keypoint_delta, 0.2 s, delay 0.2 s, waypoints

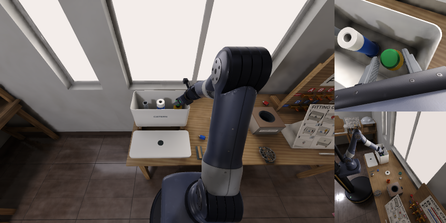R 74 595 570, -37 82 44, 76 0 65, 52. Base. Camera 802, 0 77 63, 100 0 0

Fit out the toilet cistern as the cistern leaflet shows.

R500493500500502499500502499 B500500500
